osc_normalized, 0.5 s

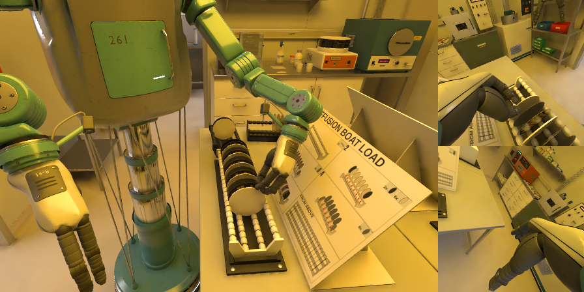R 487 -275 212, 0 0 -100, 100 0 0, 96, tips 15 -12 123, 21 106 124, 4 106 125. L 493 120 137, -39 -26 -88, -74 66 13, 6, tips 15 -36 124, 21 -56 125, 4 -57 125. Base. Camera 787 -267 517, -66 56 -50, 64 77 1

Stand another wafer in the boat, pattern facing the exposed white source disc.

[0.000, 0.000, 0.000, 0.000, 0.000, 0.000, -1.00, 0.000, 0.000, 0.000, 0.000, 0.000, 0.000, 0.000, 0.000, 0.000, -0.403, 0.532, 0.138, 0.115, -0.075, 0.439, 0.87, 0.000, 0.000, 0.000, 0.000, 0.000, 0.000, 0.000, 0.000, 0.000, 0.000, 0.000, 0.000]
